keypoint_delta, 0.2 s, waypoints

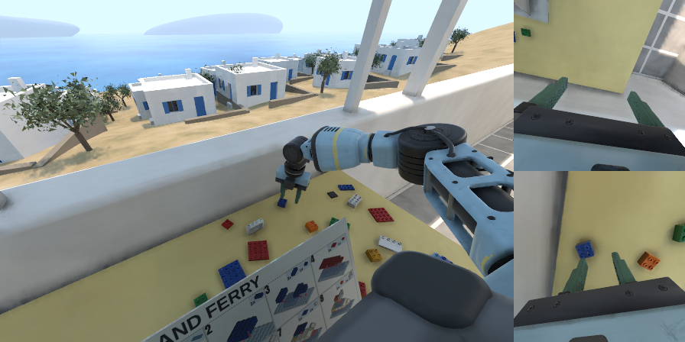R 124 514 521, -1 100 0, 89 1 -46, 45. L -490 178 15, -1 100 1, -86 0 -51, 110. Base. Head -31 37. Camera 577, 0 60 80, 100 0 0

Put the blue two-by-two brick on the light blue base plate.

R474501521499500499501500504 L501500499498500502498501502 B500500500
